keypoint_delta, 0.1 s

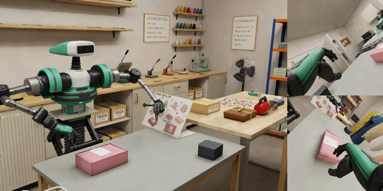R -391 565 1391, 12 99 7, 87 -14 48, 52, tips 15 13 125, 24 80 125, 6 80 125, -10 40 66, -22 39 59. L 96 524 1804, -1 58 -81, 1 81 58, 47, tips 15 -16 124, 24 -77 125, 6 -77 126, -10 -40 66, -21 -39 60. Base. Camera 726, 0 21 98, 100 -1 0

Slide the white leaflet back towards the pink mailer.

R488500491509500507502497501t500500500i500500500m500501500r500500500l500500500 L500500500501501500501501500t500500500i500500500m500500500r500500500l500500500 B500500500
